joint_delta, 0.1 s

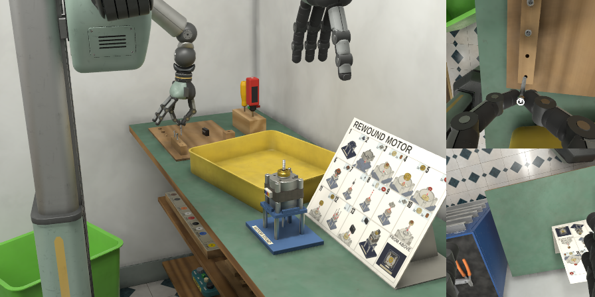R joints 7 133 -14 105 -73 40 13, 361 -558 1349, 0 0 -100, 0 100 0, 126, tips 0 -75 145, 23 74 147, 0 74 147, -23 74 147. L joints 73 88 -115 89 -55 1 -82, 281 608 930, -11 -1 -99, 99 12 -11, 0, tips 0 10 145, 23 -90 139, 0 -7 146, -23 -90 139. Torso joints 935. Base. Camera 13 -1437 1528, 19 93 -32, 98 -21 -3

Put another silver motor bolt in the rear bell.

R499500500499500500500500 L512507531596452453575500t500497499i500500500m500504498r500500500 B500500500
